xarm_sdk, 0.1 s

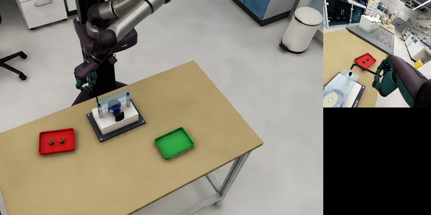R 442 -191 186, 22 -13 -97, 12 -98 16, 0, tips 18 37 106, 19 51 107, 7 45 62, -10 43 56, -22 42 51. Base. Camera 1347 -325 1255, -52 29 -80, 43 90 5
arm.set_servo_cartesian([441.8, -191.5, 186.2, 170.5, -11.7, 9.0])
arm.set_gripper_position(0)
arm.move_thumb(18.1, 37.2, 105.7)
arm.move_index(19.3, 51.0, 107.1)
arm.move_middle(6.6, 45.0, 62.1)
arm.move_ring(-10.4, 43.3, 55.6)
arm.move_little(-22.1, 41.9, 50.8)
base.move(0.0, 0.0, 0.0)

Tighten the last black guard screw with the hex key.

arm.set_servo_cartesian([442.1, -191.2, 187.1, 170.5, -11.7, 9.0])
arm.move_thumb(20.2, 47.4, 100.9)
arm.move_index(22.3, 39.1, 98.2)
arm.move_ring(-10.6, 43.6, 55.3)
arm.move_little(-21.7, 41.9, 50.9)
base.move(0.0, 0.1, 0.0)
